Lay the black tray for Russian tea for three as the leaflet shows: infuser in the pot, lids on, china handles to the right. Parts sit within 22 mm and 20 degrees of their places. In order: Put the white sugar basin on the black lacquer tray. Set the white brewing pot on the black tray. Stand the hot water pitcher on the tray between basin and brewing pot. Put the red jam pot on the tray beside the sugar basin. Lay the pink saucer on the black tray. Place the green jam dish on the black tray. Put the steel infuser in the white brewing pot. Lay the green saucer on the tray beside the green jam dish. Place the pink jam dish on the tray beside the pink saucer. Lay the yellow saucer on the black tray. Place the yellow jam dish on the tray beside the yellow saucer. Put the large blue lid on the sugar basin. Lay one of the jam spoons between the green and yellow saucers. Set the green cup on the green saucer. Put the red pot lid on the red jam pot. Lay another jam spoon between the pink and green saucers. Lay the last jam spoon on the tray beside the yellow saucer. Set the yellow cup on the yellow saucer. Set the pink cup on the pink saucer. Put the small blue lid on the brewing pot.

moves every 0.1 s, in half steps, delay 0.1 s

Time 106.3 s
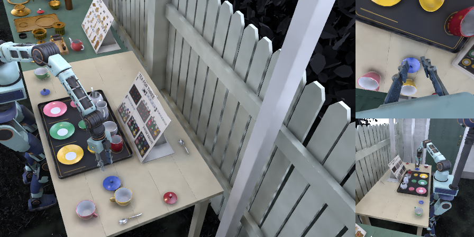C545 R439840502513599492551501586042e374726559

R525512459496502494500
R515508474
R508502488
hold
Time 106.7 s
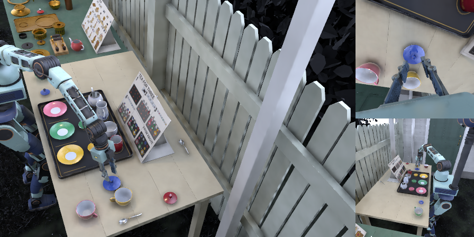C545 R445842491516598490552500585042e374738553

hold
R500506500
R501516498498500499484
R501530498
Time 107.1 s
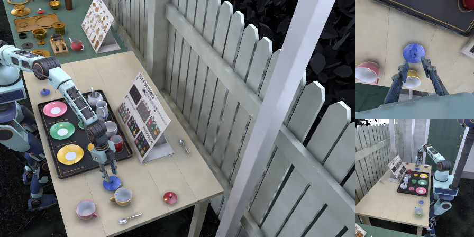C545 R445843491517598489552501585042e374739553

R503538499
R501538498501498498500
R500530500
R500520500
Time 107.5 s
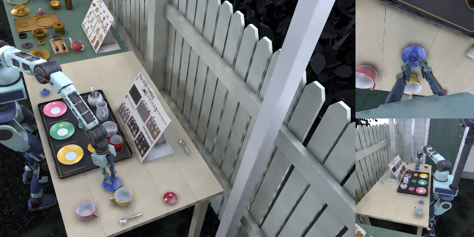C545 R445851491517598489551500586026e375744551

R502512501
R500506500
hold
hold
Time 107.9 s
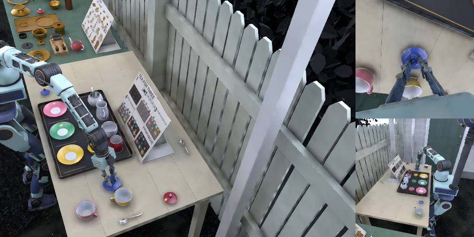C545 R445853491518598489551500586026e375745551

R502500501500500500483
hold
hold
hold
